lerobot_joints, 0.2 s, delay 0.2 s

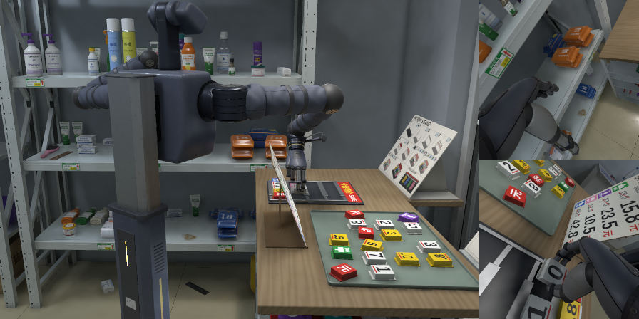R joints 92 37 -121 91 105 -95 -160, 437 -269 62, 0 0 -100, -86 -51 0, 38, tips 15 19 124, 24 72 125, 6 72 125, -10 43 56, -22 41 51. L joints 25 81 8 139 81 -94 47, 384 325 329, 0 0 -100, -100 0 0, 96, tips 15 12 123, 21 -106 124, 4 -106 125, -12 -107 122, -28 -104 102. Torso joints 730. Base. Camera -928 -967 571, 79 56 -26, 58 -81 0
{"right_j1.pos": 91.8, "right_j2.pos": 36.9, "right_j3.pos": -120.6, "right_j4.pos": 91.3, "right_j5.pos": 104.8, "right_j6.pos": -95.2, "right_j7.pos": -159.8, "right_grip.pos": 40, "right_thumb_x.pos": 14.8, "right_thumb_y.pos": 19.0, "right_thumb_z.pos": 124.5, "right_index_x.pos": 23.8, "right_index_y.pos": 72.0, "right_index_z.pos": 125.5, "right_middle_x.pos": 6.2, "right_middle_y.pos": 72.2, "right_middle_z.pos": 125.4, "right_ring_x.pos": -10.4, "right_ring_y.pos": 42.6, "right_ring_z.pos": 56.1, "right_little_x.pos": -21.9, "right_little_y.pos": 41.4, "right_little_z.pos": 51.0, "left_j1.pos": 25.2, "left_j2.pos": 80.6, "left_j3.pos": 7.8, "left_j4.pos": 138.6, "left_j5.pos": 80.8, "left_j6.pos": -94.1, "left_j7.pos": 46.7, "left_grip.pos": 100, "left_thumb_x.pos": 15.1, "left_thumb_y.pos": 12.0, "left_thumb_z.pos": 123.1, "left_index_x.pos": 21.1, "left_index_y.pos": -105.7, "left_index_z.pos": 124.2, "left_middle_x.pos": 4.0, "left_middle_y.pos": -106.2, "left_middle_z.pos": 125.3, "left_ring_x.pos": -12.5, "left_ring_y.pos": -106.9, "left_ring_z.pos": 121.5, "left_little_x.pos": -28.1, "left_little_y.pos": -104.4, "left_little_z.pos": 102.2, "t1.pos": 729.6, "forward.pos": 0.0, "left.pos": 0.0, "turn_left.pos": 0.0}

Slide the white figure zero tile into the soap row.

{"right_j1.pos": 91.3, "right_j2.pos": 35.8, "right_j3.pos": -120.6, "right_j4.pos": 91.6, "right_j5.pos": 103.6, "right_j6.pos": -95.1, "right_j7.pos": -160.7, "right_grip.pos": 24, "right_thumb_x.pos": 17.8, "right_thumb_y.pos": 48.2, "right_thumb_z.pos": 116.4, "right_index_x.pos": 22.6, "right_index_y.pos": 57.0, "right_index_z.pos": 122.2, "right_middle_x.pos": 5.6, "right_middle_y.pos": 58.1, "right_middle_z.pos": 121.0, "right_ring_x.pos": -10.6, "right_ring_y.pos": 42.8, "right_ring_z.pos": 55.8, "right_little_x.pos": -21.4, "right_little_y.pos": 41.4, "right_little_z.pos": 50.9, "left_j1.pos": 25.1, "left_j2.pos": 80.6, "left_j3.pos": 7.9, "left_j4.pos": 138.5, "left_j5.pos": 80.8, "left_j6.pos": -94.2, "left_j7.pos": 46.6, "left_grip.pos": 100, "left_thumb_x.pos": 15.1, "left_thumb_y.pos": 12.0, "left_thumb_z.pos": 123.1, "left_index_x.pos": 21.1, "left_index_y.pos": -105.7, "left_index_z.pos": 124.2, "left_middle_x.pos": 4.0, "left_middle_y.pos": -106.2, "left_middle_z.pos": 125.3, "left_ring_x.pos": -12.5, "left_ring_y.pos": -106.9, "left_ring_z.pos": 121.5, "left_little_x.pos": -28.1, "left_little_y.pos": -104.4, "left_little_z.pos": 102.2, "t1.pos": 729.6, "forward.pos": 0.0, "left.pos": 0.0, "turn_left.pos": 0.0}
